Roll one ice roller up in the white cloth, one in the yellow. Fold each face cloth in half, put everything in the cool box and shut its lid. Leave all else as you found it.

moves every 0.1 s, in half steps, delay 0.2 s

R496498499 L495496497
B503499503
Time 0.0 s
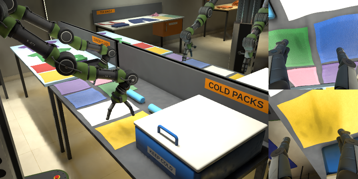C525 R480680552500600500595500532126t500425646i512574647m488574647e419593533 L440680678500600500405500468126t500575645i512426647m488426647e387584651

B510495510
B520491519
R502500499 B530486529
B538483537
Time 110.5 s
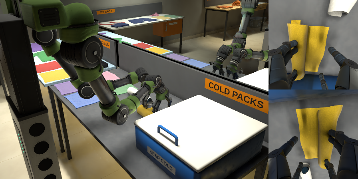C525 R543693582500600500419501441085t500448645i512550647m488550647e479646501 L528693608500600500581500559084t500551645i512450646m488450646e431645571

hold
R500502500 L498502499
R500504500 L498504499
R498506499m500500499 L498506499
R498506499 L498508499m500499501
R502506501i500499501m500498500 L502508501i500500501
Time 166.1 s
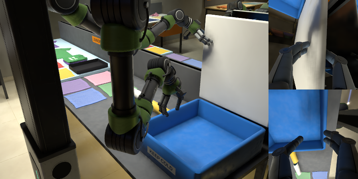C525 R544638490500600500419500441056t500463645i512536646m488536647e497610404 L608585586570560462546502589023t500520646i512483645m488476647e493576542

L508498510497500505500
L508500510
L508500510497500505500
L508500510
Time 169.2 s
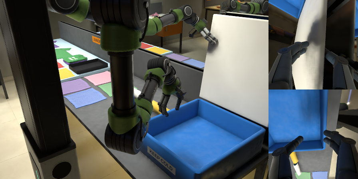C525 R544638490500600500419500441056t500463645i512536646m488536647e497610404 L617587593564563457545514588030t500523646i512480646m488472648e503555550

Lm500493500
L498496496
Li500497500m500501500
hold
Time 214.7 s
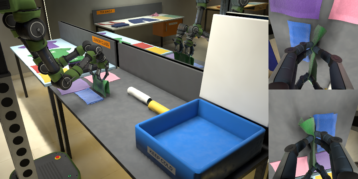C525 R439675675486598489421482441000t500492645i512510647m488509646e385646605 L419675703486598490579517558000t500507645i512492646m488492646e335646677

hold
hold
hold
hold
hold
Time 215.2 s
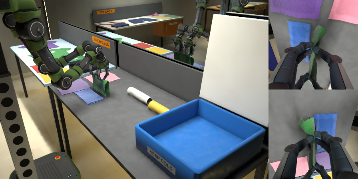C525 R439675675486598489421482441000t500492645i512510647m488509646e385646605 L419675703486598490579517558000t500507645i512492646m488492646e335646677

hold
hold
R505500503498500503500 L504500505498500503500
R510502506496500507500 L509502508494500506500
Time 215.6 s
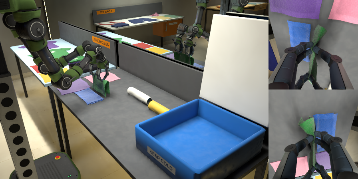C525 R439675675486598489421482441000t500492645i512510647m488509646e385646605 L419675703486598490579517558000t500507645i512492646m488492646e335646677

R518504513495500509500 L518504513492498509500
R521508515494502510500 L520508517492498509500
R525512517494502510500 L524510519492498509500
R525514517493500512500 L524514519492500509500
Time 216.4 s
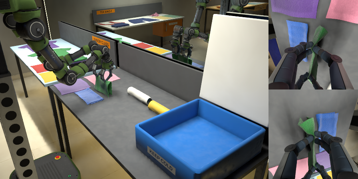C525 R444678679477596483423471443000t500492645i512510647m488509646e392642612 L425678708477596483577529557000t500507645i512492646m488492646e344641681

R528538519 L528538519496500507500
R526538518498500503500 L525540520
R525540517499500502500 L524540519499500502500
R525542517499500502500 L524542519499500502500
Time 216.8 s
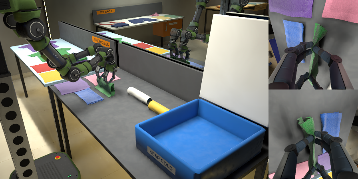C525 R449684683472594480424466444000t500492645i512510647m488509646e397638617 L430684711472594479575535556000t500507645i512492646m488492646e350637684

R523544516 L522544518
R523544516 L522544518
R521544515500500500500 L521546515
R520544513 L519544514
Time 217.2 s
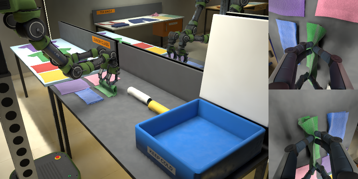C525 R453691686471593479425464445000t500492645i512510647m488509646e400635620 L434691714471593479575536555000t500507645i512492646m488492646e355633686

R519544511501500498500 L518544513
R517544510502500497500 L516544512502500497500
R516538512 L516538512
R518530513502500497500 L516532512502500497500
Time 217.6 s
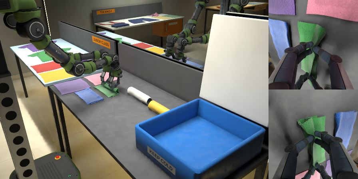C525 R456698688471593479425464445000t500492645i512510647m488509646e404631624 L437698717470593478575537555000t500507644i512492646m488492646e359629689

R519522514502500497500 L518522516502500497500
R523514516503500495500 L520514517502500497500
R523510516 L522508518502500497500
R521504515 L520504517502500497500
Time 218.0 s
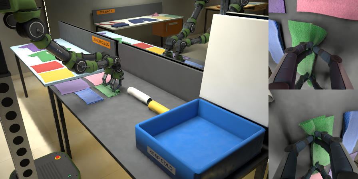C525 R460703691472594480424465445000t500492645i512510647m488509646e407628627 L440703719472594479575535556000t500507645i512492646m488492646e363625690

R515502509 L514502511
R507500504501500498500 L506500506
hold
hold
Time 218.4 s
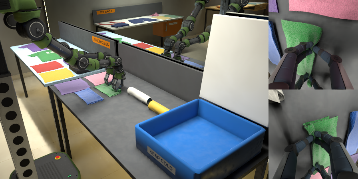C525 R463704693473594480424467444000t500492645i512510647m488509646e410623630 L444705721473594480576534556000t500507645i512492646m488492646e368619693

hold
hold
Rt500522487i500482491m500485492 Lt500480489i500515493m500516492
Rt500508495i500494496m500496497 Lt500494495i500504497m500504496
Rt500491499i500507499m500509500 L497496501t500510500i500490500m500491500
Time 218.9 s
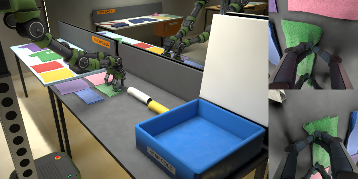C525 R463704693474595481424467444000t500492645i512510647m488509646e410623630 L444705722473594480576533556000t500507645i512492646m488492646e368619693

R498498499499500502500t500484501i500512500m500513501 Lt500516501i500486501m500486501
R498496499t500483501i500513500m500514501 L497494501t500518502i500484501m500485501
Rt500489501i500509501m500512501 L498492499t500511501i500490501m500490501
R498494499501500498500t500496500i500504500m500504500 L500490500503500499500t500504500i500496500m500496500
R500490500i500501500 L500488500
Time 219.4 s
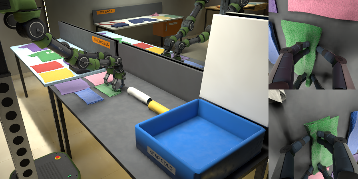C525 R463704693473594480424467444023t500480645i512519646m488519646e411622631 L444704722473594480576533556022t500520645i512481646m488481646e368619693

R503486502502500497500t500501500m500498500 L502484501504500498500t500499500i500501500m500501500
R505480503503500495500i500499500 L503480502503500495500
R507476504504500493500 L505478503504500493500
R507476504504500493500 L507476504504500493500
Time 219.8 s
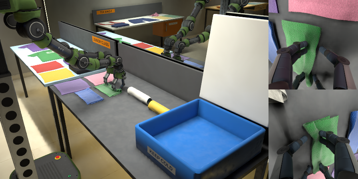C525 R464703694474595481424467444031t500475645i512523646m488524646e410622631 L445703722474595481576532556031t500525645i512477646m488477647e368619693

R507480504 L505480503
hold
hold
R498496499
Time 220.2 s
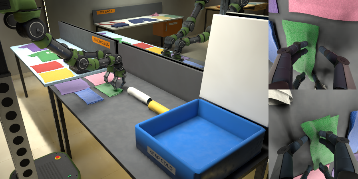C525 R465700695477596483423471443029t500476645i512522646m488523646e409624629 L446700723477596483577529557029t500524645i512477646m488478646e366622692

hold
hold
R497478498506500494500t500495500i500506500m500505500 L497478498504500493500t500505500i500495500m500495500
R496458495509500489500 L495458497507500488500
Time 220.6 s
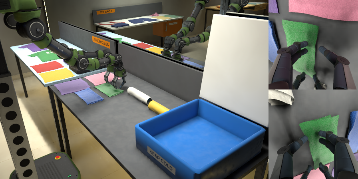C525 R466700695477596483423471443029t500476645i512522646m488523646e409624630 L446699723477596483577528557029t500524645i512477646m488478646e366622692

R494442494511498486500i500505500 L491442495511500486500m500495500
R489438491512498484500 L488438493512500484500
R480444487512500484500 L478446489511500486500
R465456481511500486500 L467458482511500486500
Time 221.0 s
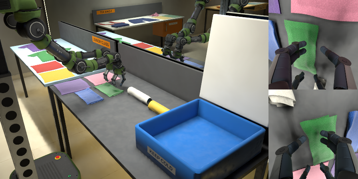C525 R465694695483598487421478442039t500472645i512527646m488527646e406629626 L446693723483598487579521558038t500529645i512473646m488473647e361627690

R442464472510500487500 L445468471510500487500
R422470459509500489500 L423472460509500489500
R405476449509500489500 L405476449506500490500
R396482441508500491500 L396482441505500491500
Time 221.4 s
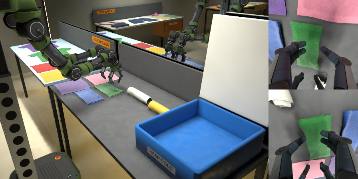C525 R460687692491599493420489441039t500471645i512528646m488527646e398636619 L441687720491599493580511559039t500529645i512473646m488472647e352635685

R399488436505500491500 L396488436504500493500
R405494437503500495500 L403494436506502494500
R412498437502500497500 L409498438
R415500439502500497500 L414500438502500497500
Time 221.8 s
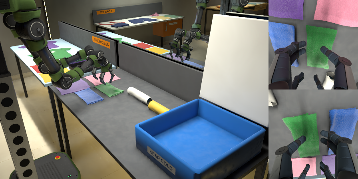C525 R444684683497600498420496440039t500471645i512528646m488527646e385646606 L425684711496600497580505559039t500529645i512473646m488472647e335645678

R418500438502500497500 L418500438502500497500
R418500438 L419500441
R422500440501500498500 L422500443502500497500
R424500444501500498500 L426500445
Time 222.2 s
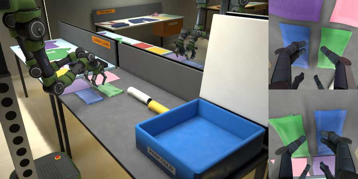C525 R431684673499600500420499440039t500471645i512528646m488527646e375651593 L412684702499600499581502559039t500529645i512473646m488472647e319650672

R431500448 L430500450
R437500454 L437500454
R443500458 L443500458500500500500
R452500464500500500500 L452500464
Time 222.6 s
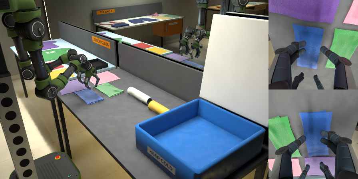C525 R419684665500600500420500440039t500471645i512528646m488527646e368652582 L400684693500600500581500559039t500529645i512473646m488472647e306652668

R466500475 L466500475
hold
hold
hold
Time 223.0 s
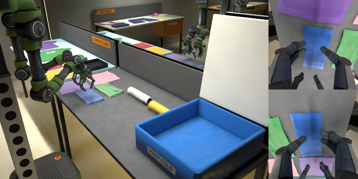C525 R412684659500600501420501440039t500471645i512528646m488527646e364652574 L393684688501600500581500559039t500529645i512473646m488472647e297652667

hold
B500503500
B500511500
B500523500
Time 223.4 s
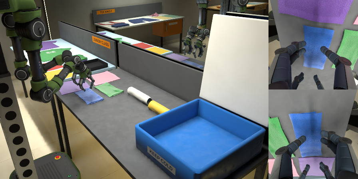C525 R412684659500600500420500440039t500471645i512528646m488527646e363652573 L393684688500600500581500559039t500529645i512473646m488472647e296652667

B500536501
B500547501
B500556502
B500562502
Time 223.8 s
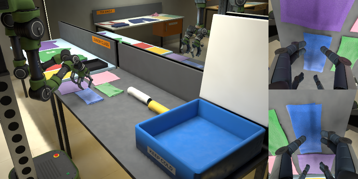C525 R406684667500600501420500440039t500471645i512528646m488527646e359652580 L387684696500600500580500559039t500529645i512473646m488472647e291652673

B500565502
B500566501
B500565501
R499498497 B500562501
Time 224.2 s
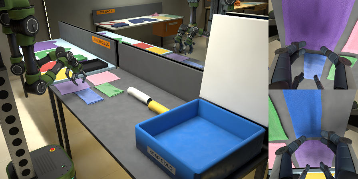C525 R390684689500600500420500440039t500471645i512528646m488527646e344652600 L371684718500600500580500560039t500529645i512473646m488472647e276652693

B500555501
B500547501
B500536501
B500525501
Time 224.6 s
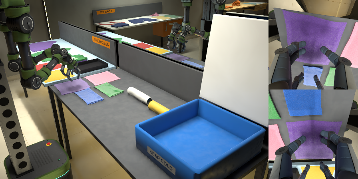C525 R375684710500600500420500440039t500471645i512528646m488527646e329652620 L356684738501600499580500560039t500529645i512473646m488472647e261652714

B500512501
hold
hold
hold
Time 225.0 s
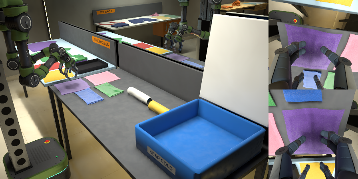C525 R370684717500600500420500440039t500471645i512528646m488527646e323652630 L350684745500600499580500560039t500529645i512473646m488472647e254652723

hold
hold
hold
hold
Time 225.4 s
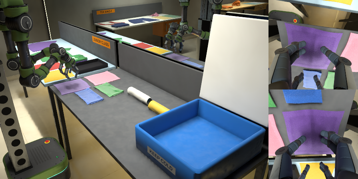C525 R370684716500600500420500440039t500471645i512528646m488527646e323652630 L351684745500600500580500560039t500529645i512473646m488472647e254652723

hold
R502508489 L502508497
R503518483 L502520497
R508530476500502500500 L503532495
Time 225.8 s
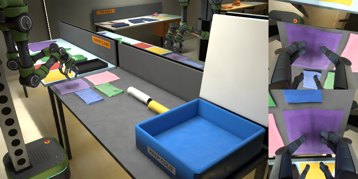C525 R370684716500600500420500440039t500471645i512528646m488527646e323652630 L351684745500600500580500560039t500529645i512473646m488472647e254652723

R510536473 L503540495500502500500
R510544473 L505546496
R507548474 L505550496
R507552478 L505552496
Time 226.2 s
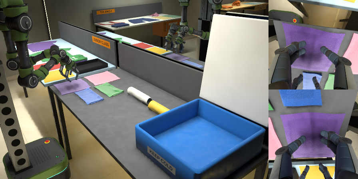C525 R372689713500600500420500440039t500471645i512528646m488527646e321652627 L351689744500600500580500560039t500529645i512473646m488472647e254652723

R503554483 L502552497
R502552489 L499550497
R501550494 L498548499
R499544497 L498542499
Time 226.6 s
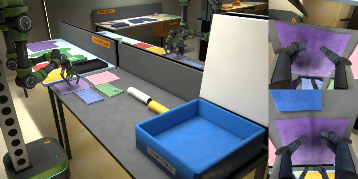C525 R373697710500600500420500440039t500471645i512528646m488527646e319652623 L352697744500600500580500560039t500529645i512473646m488472647e253652723

R498538499 L498536499
R498526499500502500500 L498522499
R498514499
hold
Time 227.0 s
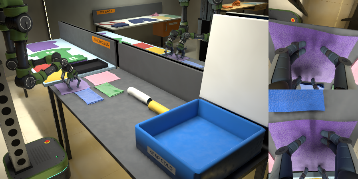C525 R373704709500600500420500440039t500471645i512528646m488527646e319651622 L352704744500600500580500560039t500529645i512473646m488472647e253652722

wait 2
R498500499 L498500499
R498502499 L498502499
R498504499 L498506499
R498506499 L498506499
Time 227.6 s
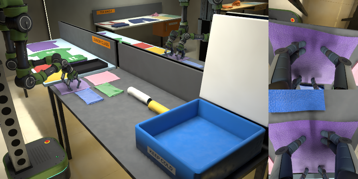C525 R373705709500600500419500441039t500471645i512528646m488527646e319651622 L352705744500600500580500560039t500529645i512473646m488472647e252652722

R498508499 L498508499
R498506499
hold
Rm500501501
